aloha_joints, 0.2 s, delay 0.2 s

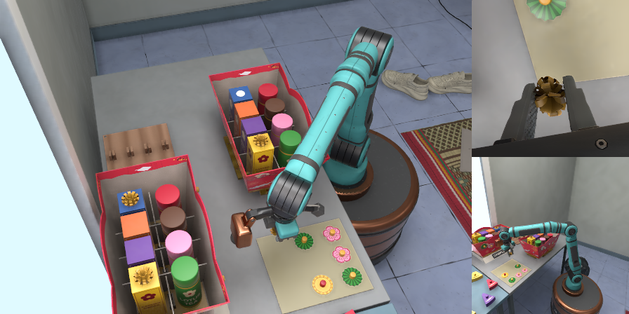R joints -26 10 87 -6 89 46, 683 273 90, -5 -15 -99, 34 93 -16, 28. Base. Camera 1160 734 1188, -38 -51 -77, -81 59 1
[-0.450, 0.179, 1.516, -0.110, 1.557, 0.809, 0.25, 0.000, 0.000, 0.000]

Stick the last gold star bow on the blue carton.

[-0.377, 0.095, 1.436, -0.080, 1.676, 0.724, 0.16, 0.000, 0.000, 0.000]
